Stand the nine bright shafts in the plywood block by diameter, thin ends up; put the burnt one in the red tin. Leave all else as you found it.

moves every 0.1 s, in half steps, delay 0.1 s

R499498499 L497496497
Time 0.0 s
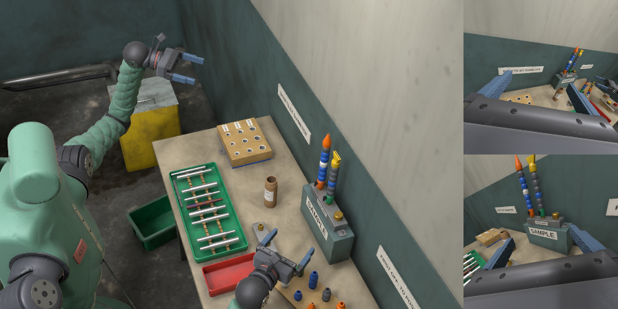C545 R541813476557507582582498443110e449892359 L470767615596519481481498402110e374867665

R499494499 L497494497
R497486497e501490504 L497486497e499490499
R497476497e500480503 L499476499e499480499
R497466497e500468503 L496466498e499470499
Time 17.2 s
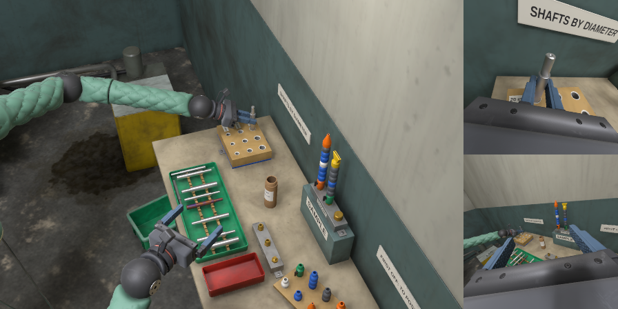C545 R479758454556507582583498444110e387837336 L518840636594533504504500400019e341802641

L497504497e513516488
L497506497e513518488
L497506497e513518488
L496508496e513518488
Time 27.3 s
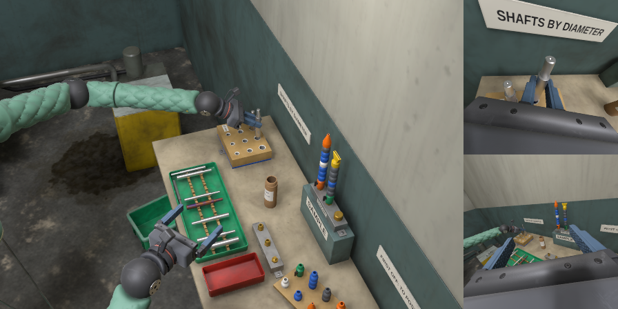C545 R479758454556507582583498444110e387837336 L523833623588547503504500400019e348805637

hold
hold
L496496498
L494498497
L496502498
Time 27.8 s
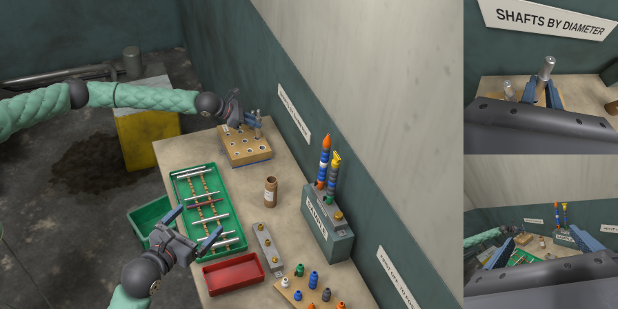C545 R479758454556507582583498444110e387837336 L523833623588547503503500400019e348806637

L496504498
L496506498
L497506497
L497506497
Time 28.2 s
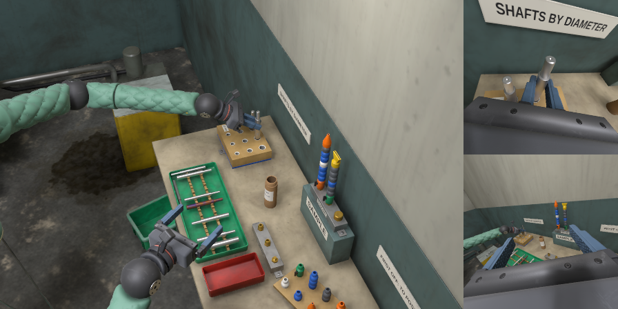C545 R479758454556507582583498444110e387837336 L522835623588547503503500400019e348806636

L497506497
L497506497e515506492
L497506497e515504492
L497506497
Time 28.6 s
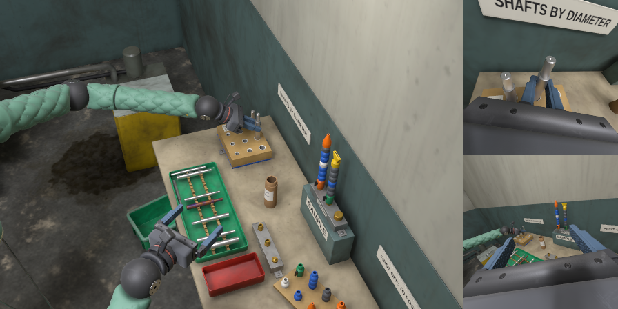C545 R479758454556507582583498444110e387837336 L522838623588547503503500400019e348807636

L497506497
L499506499
L499504499
L497504497
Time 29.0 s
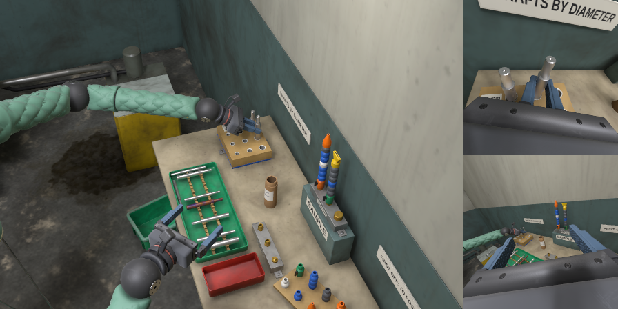C545 R479758454556507582583498444110e387837336 L523841623588547503503500400019e348808636

L497506497
L497506497
L497506497
L497504497
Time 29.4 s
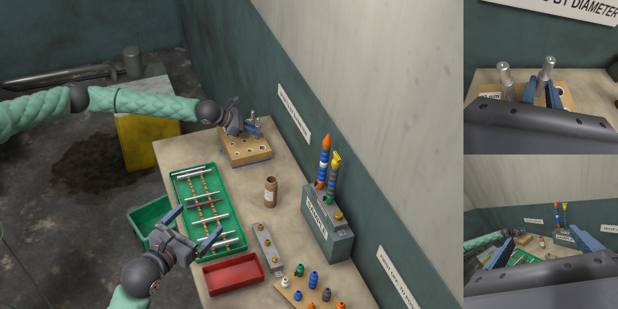C545 R479758454556507582583498444110e387837336 L522843623588547503503500400019e348809635

L497506497
L497504497
L497502497500500500513
hold
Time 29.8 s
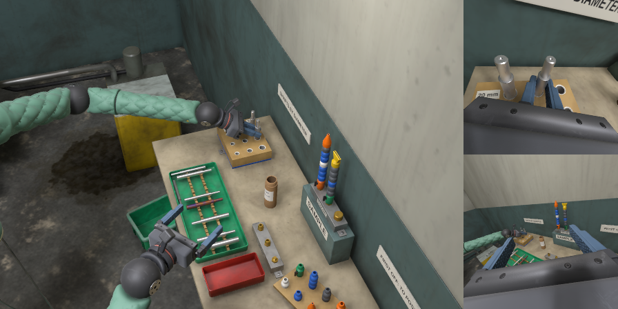C545 R479758454556507582583498444110e387837336 L522845623588547503503500400019e348810634

L499498499
L497498500
hold
hold
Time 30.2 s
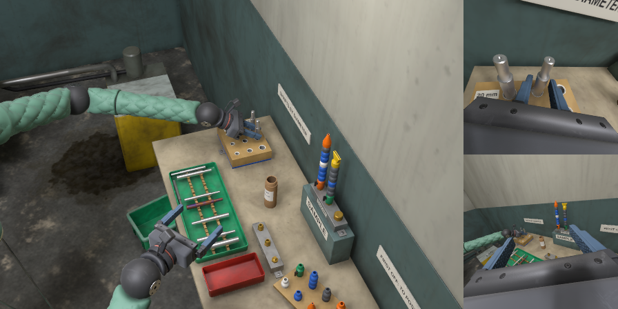C545 R479758454556507582583498444110e387837336 L523845623588547503503500400032e348810634

hold
hold
L486488497
L469482493
L449472479503502500500
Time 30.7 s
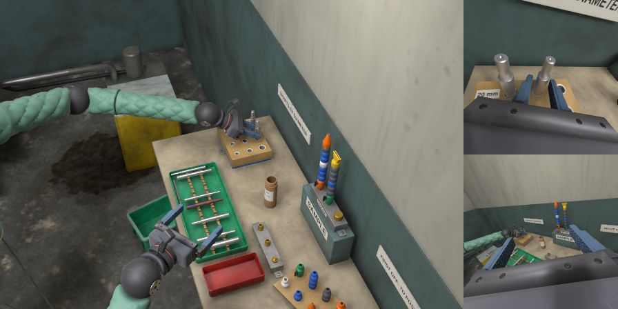C545 R479758454556507582583498444110e387837336 L522845623588547503503500400032e347810635

L432464461508508500495
L433466439524524503500e467452532
L440476419538538506500
L452482411544544506500
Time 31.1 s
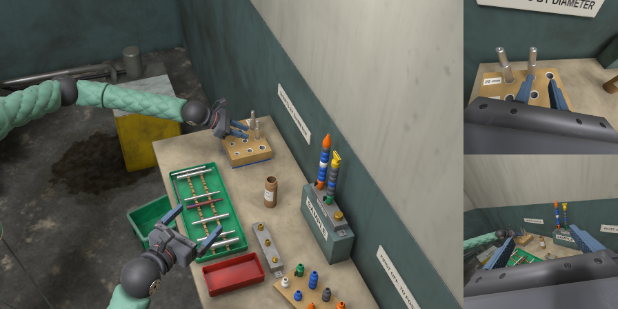C545 R479758454556507582583498444110e387837336 L507838613588548499491513401027e336799643

L459488407545546508500
L463492403546548506500
L468492405546548506500
L468494405545548508500
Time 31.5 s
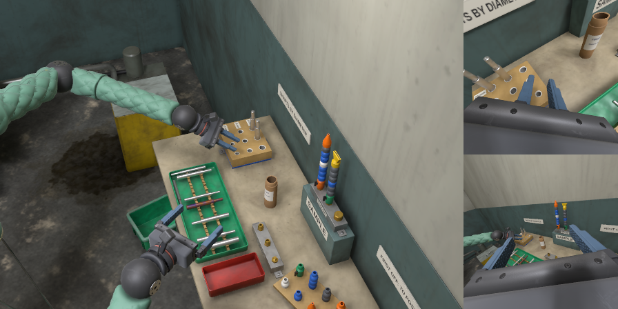C545 R479758454556507582583498444110e387837336 L499837593582555487458544420027e337791646

L470494405545548508500
L472496407546546506500e543496488
L475498407546546506500e550498484
L475500404548548508500
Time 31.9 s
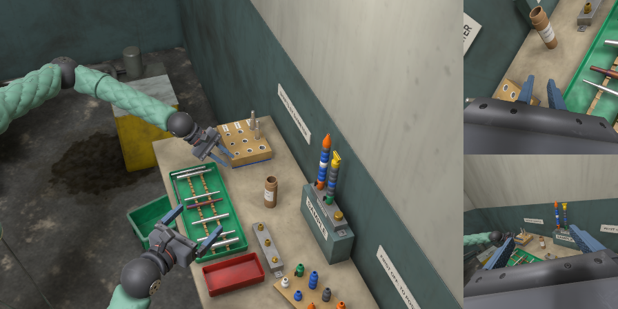C545 R479758454556507582583498444110e387837336 L493837573573565481434563459027e344788645

L475500404548548508500
L476502411545546508500
L477502407545548508500
L477502407546546506500
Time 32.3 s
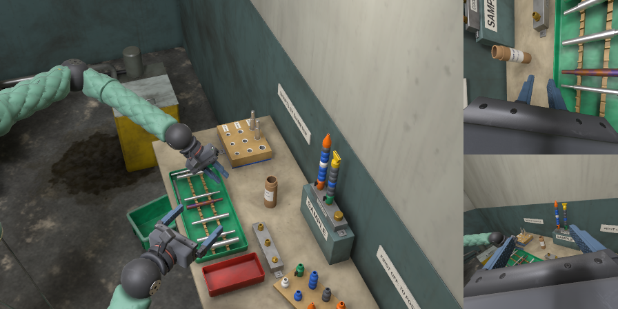C545 R479758454556507582583498444110e387837336 L488838553562576482424564509027e356789640

L477502407546546506500
L480504410546546506500
L481506411546546506500e585504447
L481506411546546506500
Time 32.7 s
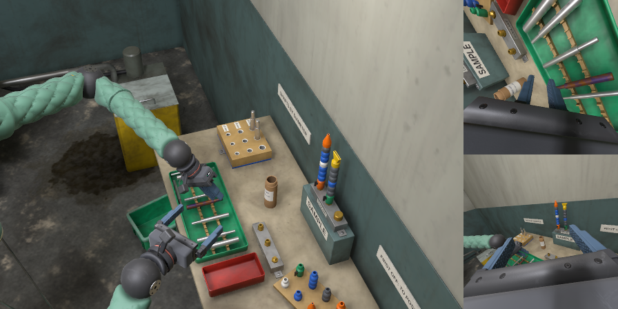C545 R479758454556507582583498444110e387837336 L484839533553584490433549555027e372791630

L483506410548546508500
L483510410545546508500
L486512410544544506500
L491518422534534504500
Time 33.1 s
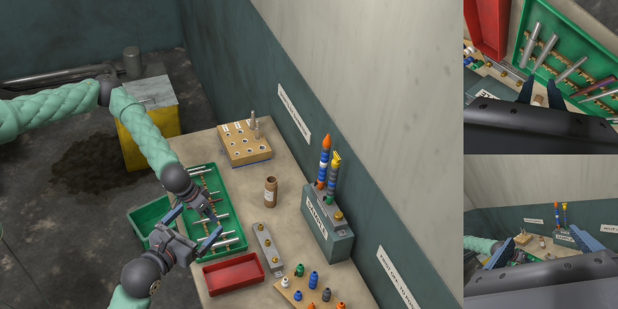C545 R479758454556507582583498444110e387837336 L481842516548588501453524585027e385791620

L495524435522522504500
L496520463511510503500
L498512486503504500500
L499506499
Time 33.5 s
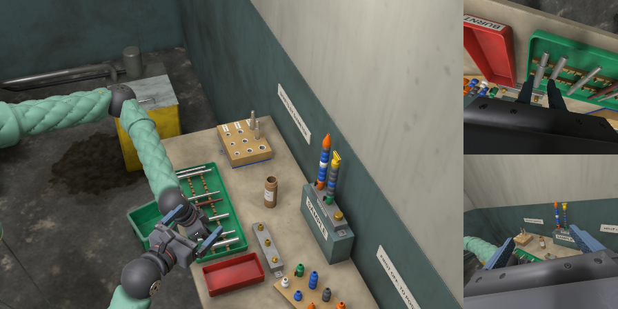C545 R479758453556507582583498444110e387837336 L480847502546588509470506595027e397792609

L500502500500500500500
hold
hold
hold
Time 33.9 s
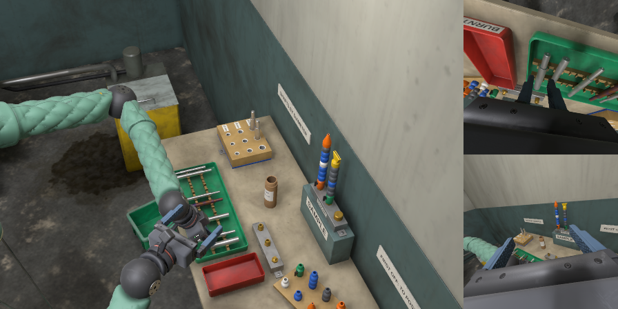C545 R479758453556507582583498444110e387837336 L480848502546588509470506595027e397792609

hold
L504506502
L508516503
L515528505
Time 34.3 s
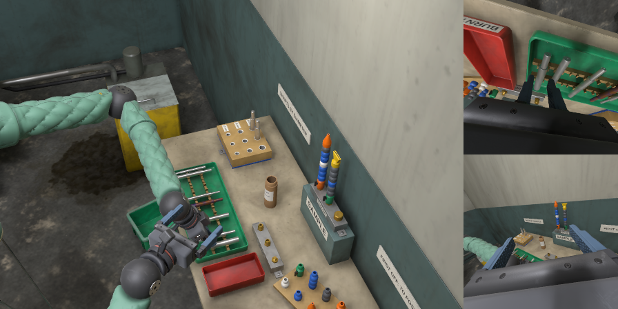C545 R479758453556507582583498444110e387837336 L481850502546588509470506595027e397793608

L521532505501498499500
L518530505
L513526502
L507518502
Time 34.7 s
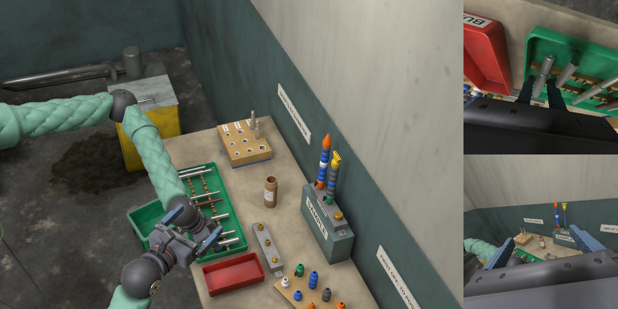C545 R479758453556507582583498444110e387837336 L486857503546588510469505595027e397796606

L504508502500500500493
L501502501
L500500500500500500473
hold
